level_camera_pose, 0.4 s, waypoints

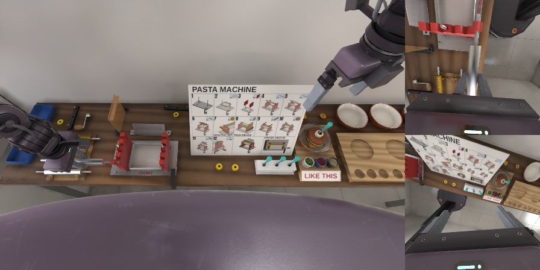R 277 329 258, 0 100 0, 94 0 34, 110. L -402 618 214, -1 100 5, -1 5 -100, 23. Base. Head 0 63. Camera 767, 0 89 45, 100 0 0
R569582315500600500594500534110 L400654304499600505499505400023 B500500500 E500500

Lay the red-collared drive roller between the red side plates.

R570582315500600500594500534110 L439652308501589545499545411000
